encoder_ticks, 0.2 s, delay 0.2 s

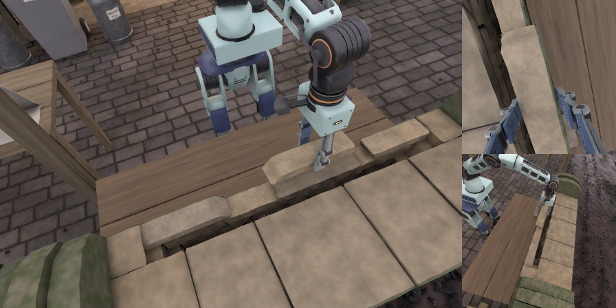R joints 21 48 33 63 -25 75 -81, 651 -45 380, 0 0 -100, -100 0 0, 59. Torso joints 425. Base. Camera 950 -309 919, -57 13 -81, 35 93 -10
2287,2595,2423,2764,1767,2905,1124,59,425,0,0,2048

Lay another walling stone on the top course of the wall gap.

2267,2613,2420,2721,1763,2919,1127,45,425,0,0,2048
